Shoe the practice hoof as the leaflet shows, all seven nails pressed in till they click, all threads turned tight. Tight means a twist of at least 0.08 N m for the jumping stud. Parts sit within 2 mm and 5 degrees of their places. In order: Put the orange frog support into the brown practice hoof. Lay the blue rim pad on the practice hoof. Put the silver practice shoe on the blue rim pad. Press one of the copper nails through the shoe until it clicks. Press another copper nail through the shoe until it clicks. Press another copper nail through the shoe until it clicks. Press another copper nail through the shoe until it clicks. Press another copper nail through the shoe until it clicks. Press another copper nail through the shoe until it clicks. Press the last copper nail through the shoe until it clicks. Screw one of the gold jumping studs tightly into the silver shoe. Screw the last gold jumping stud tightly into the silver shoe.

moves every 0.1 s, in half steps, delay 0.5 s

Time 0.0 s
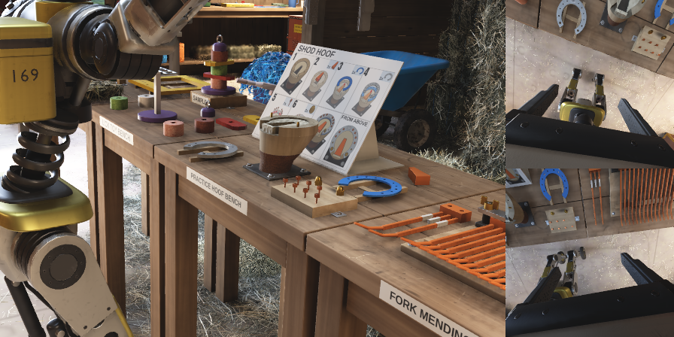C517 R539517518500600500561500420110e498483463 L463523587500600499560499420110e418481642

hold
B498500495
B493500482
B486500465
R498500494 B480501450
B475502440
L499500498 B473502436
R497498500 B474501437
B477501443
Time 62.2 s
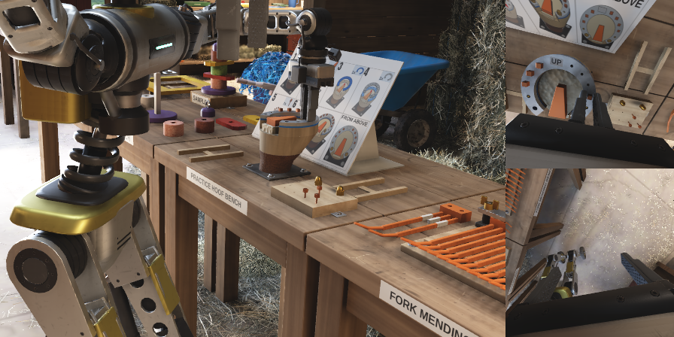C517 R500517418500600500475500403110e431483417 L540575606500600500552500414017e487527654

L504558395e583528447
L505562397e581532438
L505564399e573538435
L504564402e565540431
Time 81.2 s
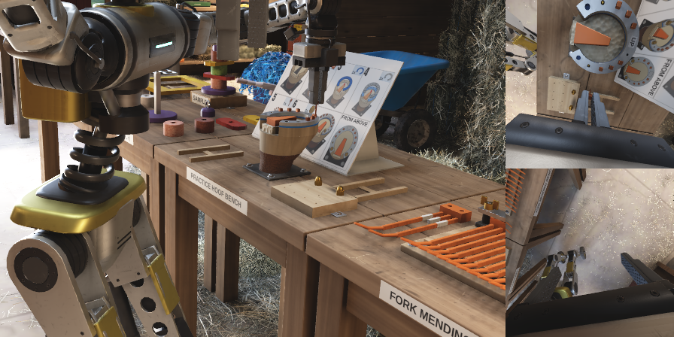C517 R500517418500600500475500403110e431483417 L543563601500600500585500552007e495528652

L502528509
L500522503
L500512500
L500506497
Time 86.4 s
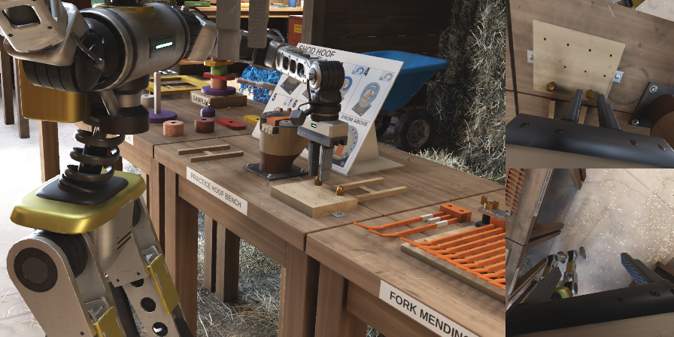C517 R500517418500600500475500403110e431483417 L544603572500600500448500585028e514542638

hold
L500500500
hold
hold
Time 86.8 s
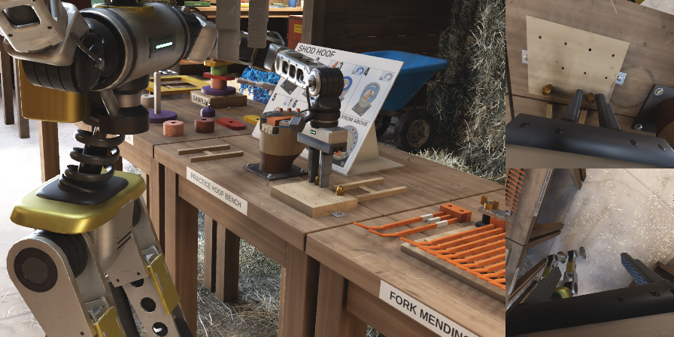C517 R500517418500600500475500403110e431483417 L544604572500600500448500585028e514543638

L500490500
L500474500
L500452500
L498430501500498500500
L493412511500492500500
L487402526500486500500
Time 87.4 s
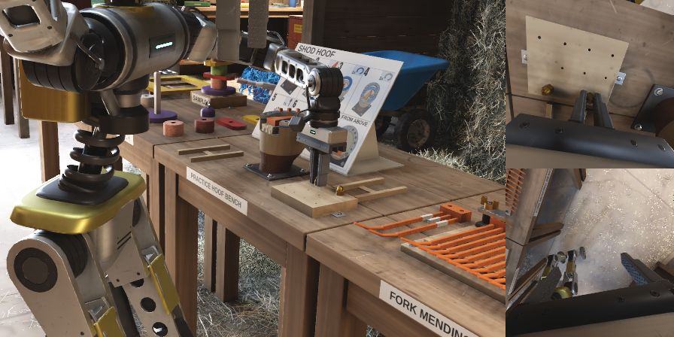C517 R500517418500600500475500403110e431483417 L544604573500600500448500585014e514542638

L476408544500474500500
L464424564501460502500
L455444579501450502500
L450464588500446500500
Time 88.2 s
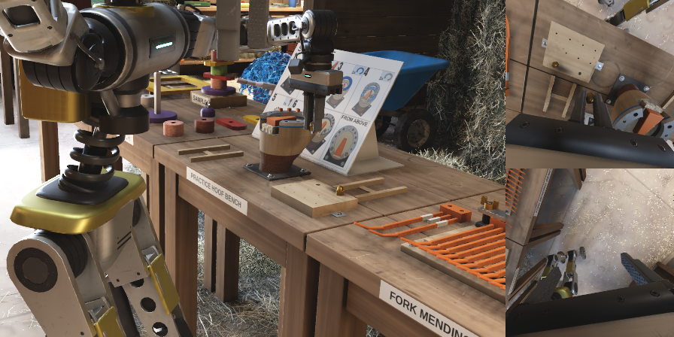C517 R500517418500600500475500403110e431483417 L537573584500600500428500570014e501530649

L458500576500454500500
L466514557501466502500
L480524536501478502500
L493526513
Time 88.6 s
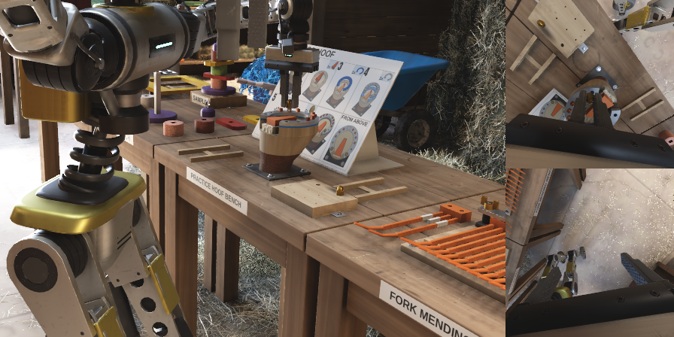C517 R500517418500600500475500403110e431483417 L525567605500600500405500532014e473523657

L500522503
L500518500
L500514500
L500508500
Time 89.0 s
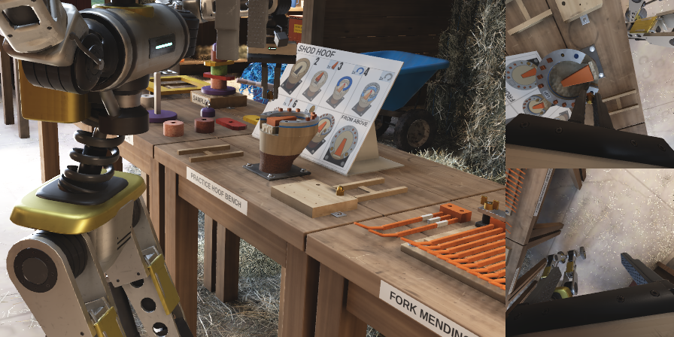C517 R500517418500600500475500403110e431483417 L517568620500600499400500500014e454521656

hold
hold
hold
L502504499
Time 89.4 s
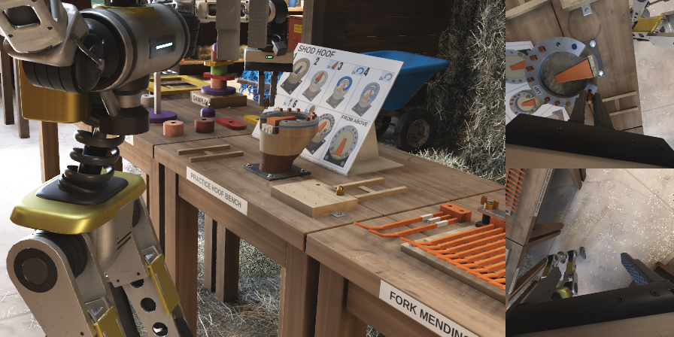C517 R500517418500600500475500403110e431483417 L516573621500600499400500498014e454521656

L502510499
L500510500
L500508500502508499500
L500504500502546499500
L500502500500588500500e498504501
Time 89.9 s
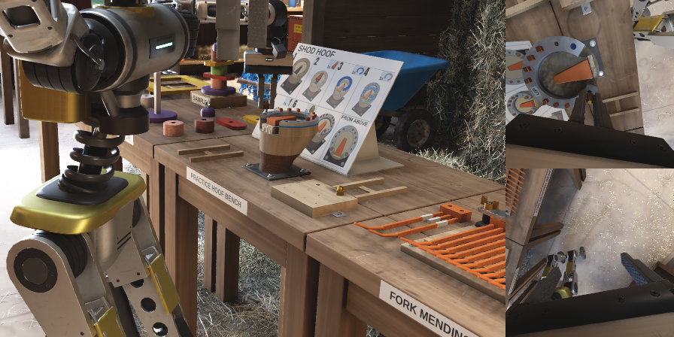C517 R500517418500600500475500403110e431483417 L516574621500600500400500498014e454521656

L500502500500606500500
L500502500500610500500e503510500
L500502500500612500500
L500502500500612500500
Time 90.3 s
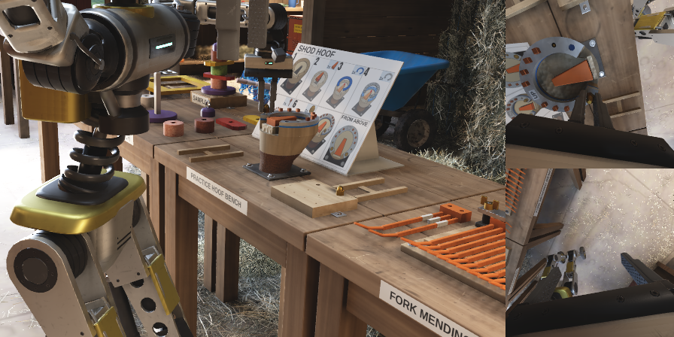C517 R500517418500600500475500403110e431483417 L516576621500600500401500514014e454520656

L500502500500610500500e500506500
L500502500498610501500
L500502500498612501500
L500502500500612500500e498508501
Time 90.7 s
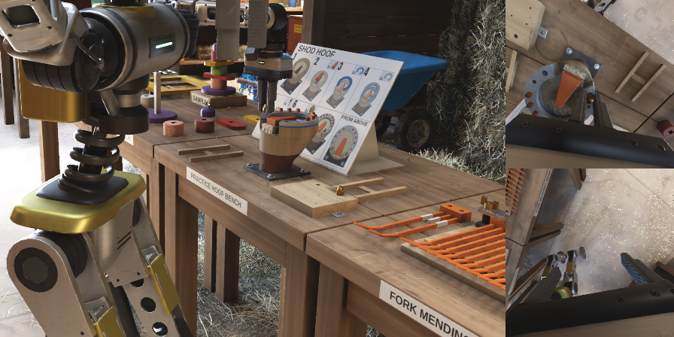C517 R500517418500600500475500403110e431483417 L516576621500600500443500582014e454522656

L500502500500610500500
L500500500500610500500
L500500500500612500500e500504500
L500500500500612500500
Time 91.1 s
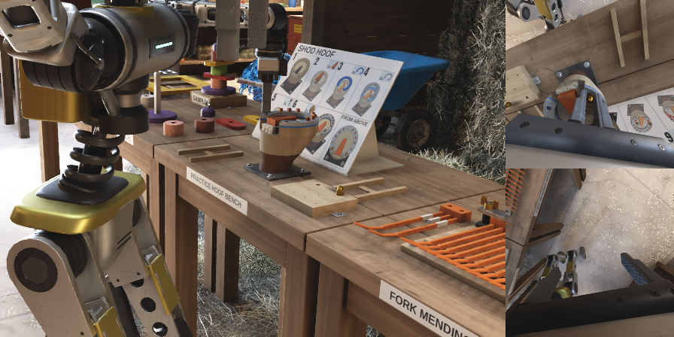C517 R500517418500600500475500403110e431483417 L516576621500600500524500597014e453522656

L500500500500610500500
L500500500500610500500e504506499
L500500500500610500500
L501500502500610500500
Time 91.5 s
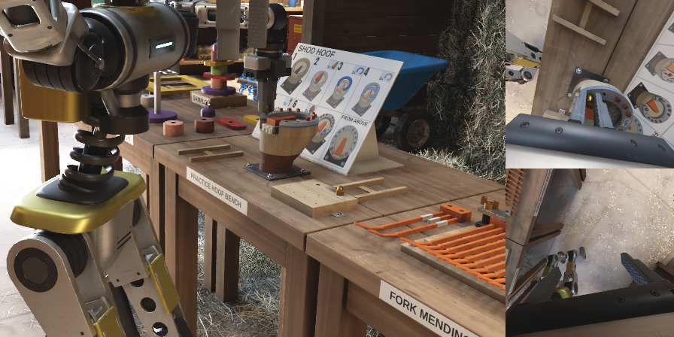C517 R500517418500600500475500403110e431483417 L516576621500600500588500547014e453524656

L500500500501612502500e506506501
L500500500501612502500
L500500500498610501500
L500500500498610501500e503504500
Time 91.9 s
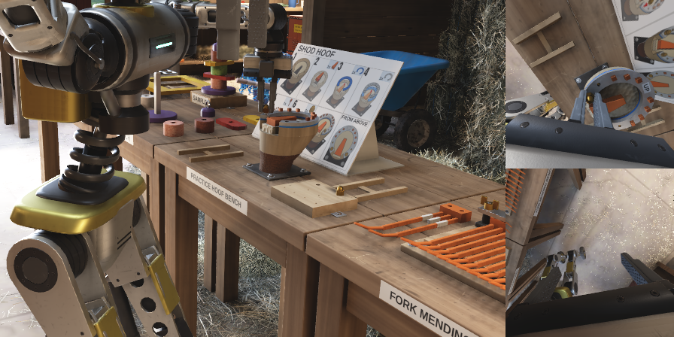C517 R500517418500600500475500403110e431483417 L516576621500600500594500465014e453525656

L500500500501610502500
L500500500500604500500
L500500500500564500500
L500500500500522500500
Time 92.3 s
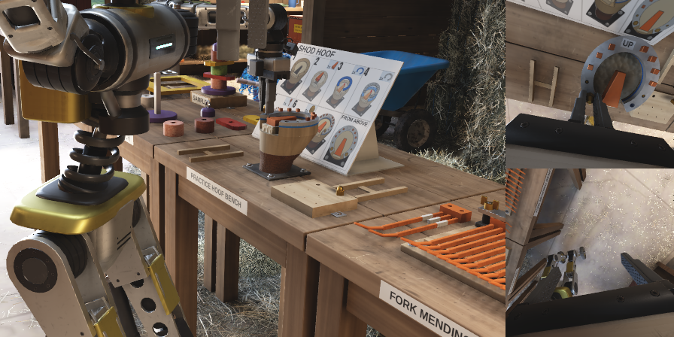C517 R500517418500600500475500403110e431483417 L517576621500600500536500407014e454525656

hold
hold
L500500500500500500510
hold
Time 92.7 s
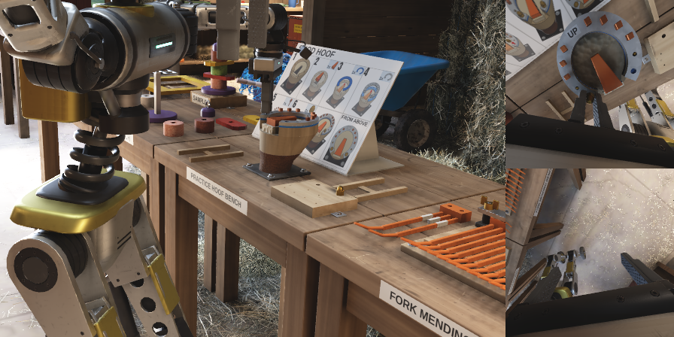C517 R500517418500600500475500403110e431483417 L517576621500600500468500405014e454525656

L500500500500492500500e503510500
L500500500500452500500
L500500500500408500500
L500500500500390500500
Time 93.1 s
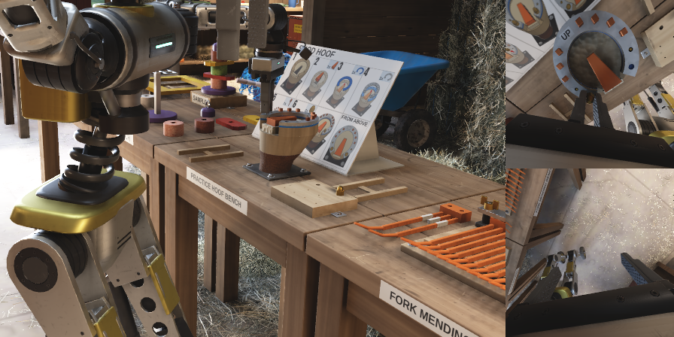C517 R500517418500600500475500403110e431483417 L517576621500600500466500406024e454525656

L500500500500386500500e500500500
L500500500500386500500
L500500500500386500500
L498500501500386500500e499496498
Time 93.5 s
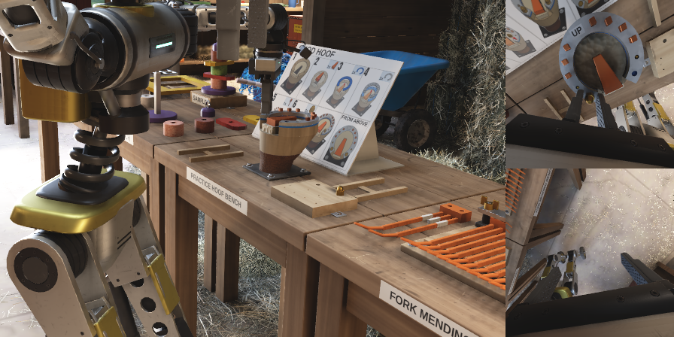C517 R500517418500600500475500403110e431483417 L517576621500600500502500400024e454526656

L498500501502386499500
L500500500500384500500e502496499
L500500500500384500500
L500500500500386500500e500502500
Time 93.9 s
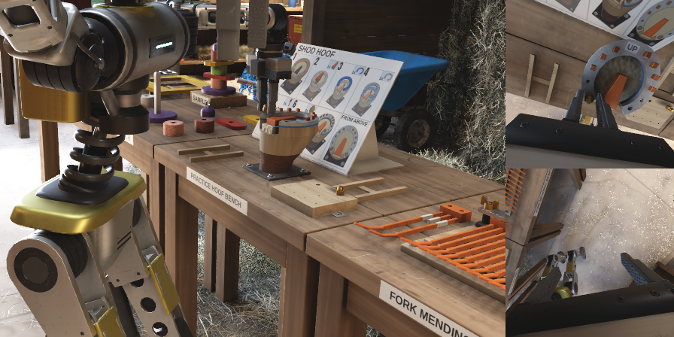C517 R500517418500600500475500403110e431483417 L517576621500600500577500437024e454525656

L500500500500386500500
L500500500502386499500
L500500500502386499500e502498499
L500500500500386500500
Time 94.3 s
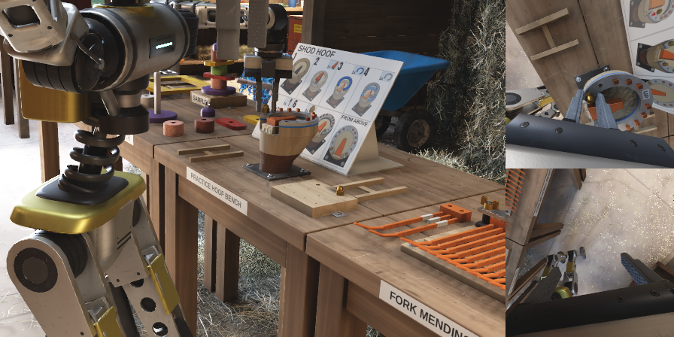C517 R500517418500600500475500403110e431483417 L516576621500600500598500519024e454524656

L500500500500386500500
L500500500500386500500e500498500
L499500498500386500500
L500500500500386500500
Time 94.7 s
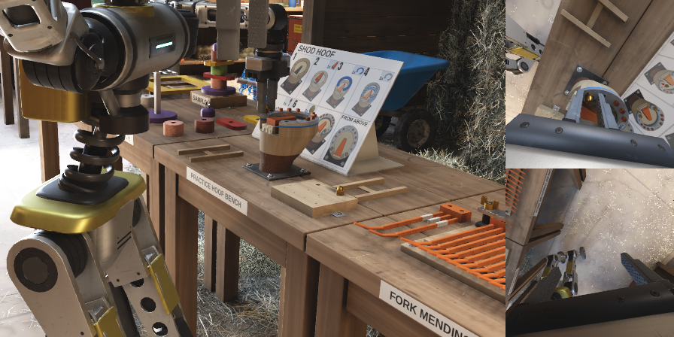C517 R500517418500600500475500403110e431483417 L516576621500600500549500587024e454523656

L500500500500386500500e502498499
L500500500500384500500
L502500499500386500500
L500500500501386502500e503494500
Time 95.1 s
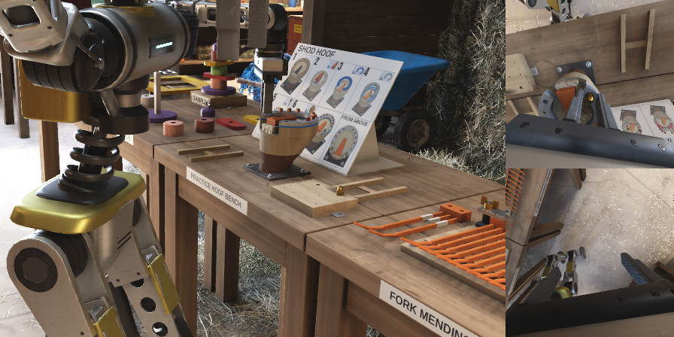C517 R500517418500600500475500403110e431483417 L516576621500600500465500594024e453522656

L500500500501394502476
L500500500502434499500
L500500500500476500500
hold
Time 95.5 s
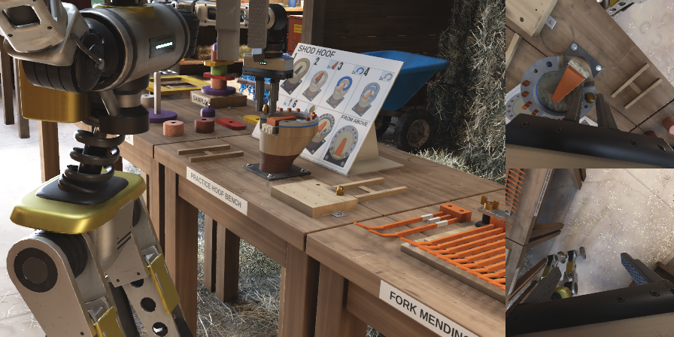C517 R500517418500600500475500403110e431483417 L516576621500600500406500533024e453521656

L500500500500508500500
L500500500500550500500
L500500500500594500500e498506501
L500500500500612500500
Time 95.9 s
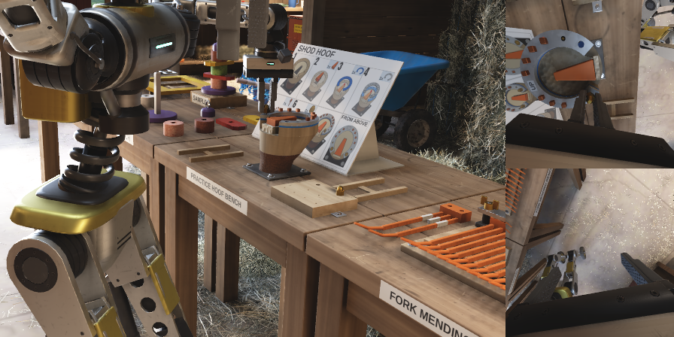C517 R500517418500600500475500403110e431483417 L516576621500600500402500482014e454520656

L500500500500614500500e503512500
L500500500500614500500
L500500500498614501500
L500500500498614501500
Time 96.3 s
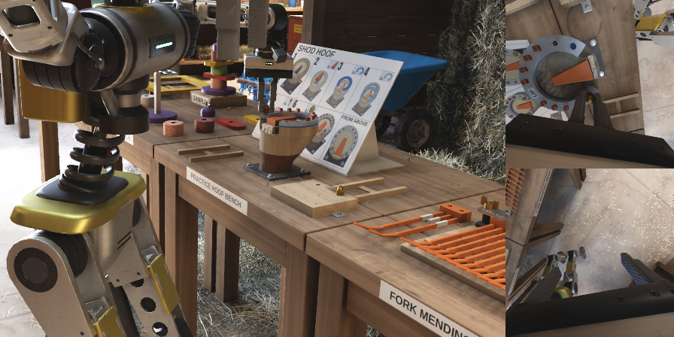C517 R500517418500600500475500403110e431483417 L516576621500600500402500518014e454521656

L500500500500614500500e498508501
L500500500500616500500
L500500500498616501500
L500500500498614501500e498504501
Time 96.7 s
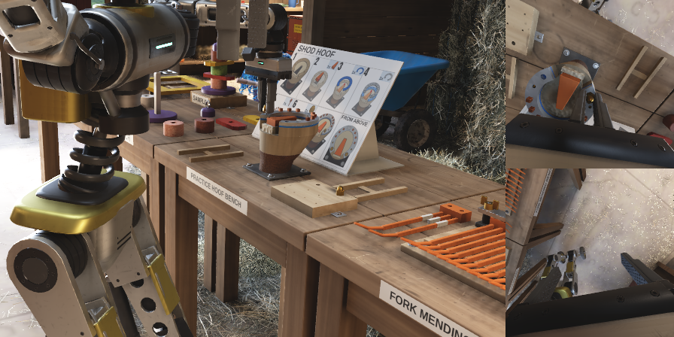C517 R500517418500600500475500403110e431483417 L516576621500600500451500587014e454522656

L500500500500614500500
L500500500498614501500e503508500
L500500500498614501500
L500500500500616500500
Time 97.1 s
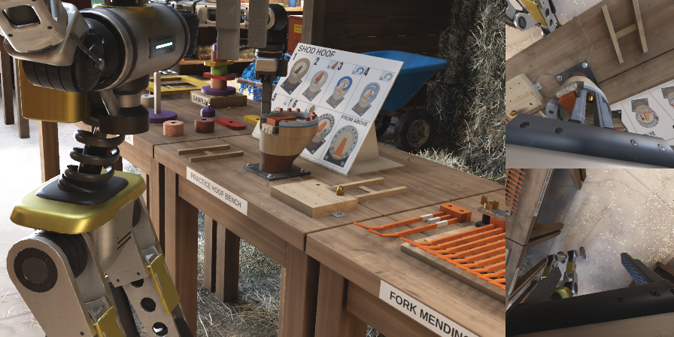C517 R500517418500600500475500403110e431483417 L516576621500600500536500593014e454522656

L500500500500616500500e498508501
L500500500498614501500
L500500500498614501500
L500500500500614500500e500504500
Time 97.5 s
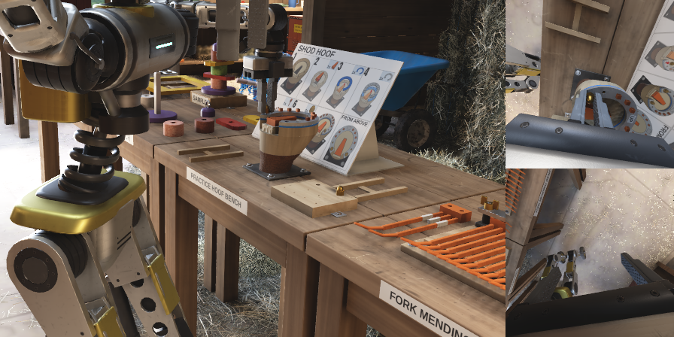C517 R500517418500600500475500403110e431483417 L516576621500600500594500533014e454524656

L500500500500616500500
L500500500498616501500
L500500500500614500500e504506499
L500500500500614500500
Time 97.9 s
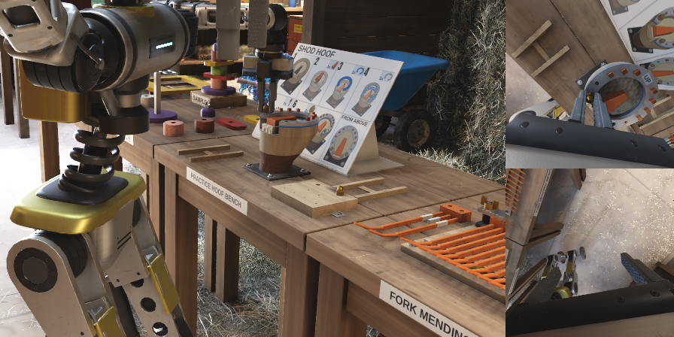C517 R500517418500600500475500403110e431483417 L516576621500600500586500449014e454524656

L500500500498608501500
L500500500500566500500
L500500500500522500500
hold
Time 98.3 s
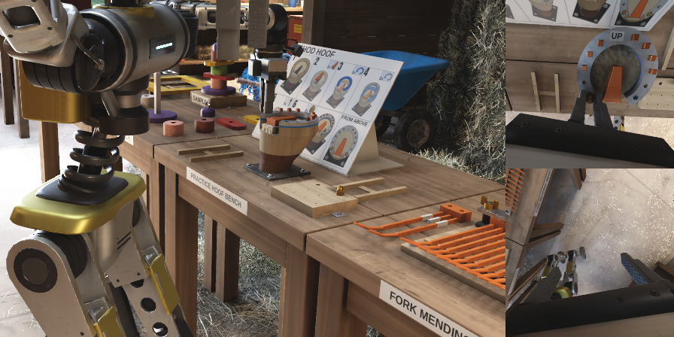C517 R500517418500600500475500403110e431483417 L516576621500600500516500401014e454526656

hold
L500500500500500500510
hold
hold
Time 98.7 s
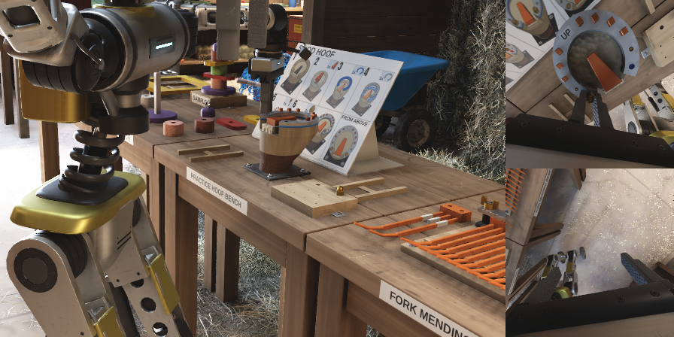C517 R500517418500600500475500403110e431483417 L516576621500600500465500406014e454525656

hold
L500500500500492500500
L500500500500452500500e498506501
L500500500500408500500
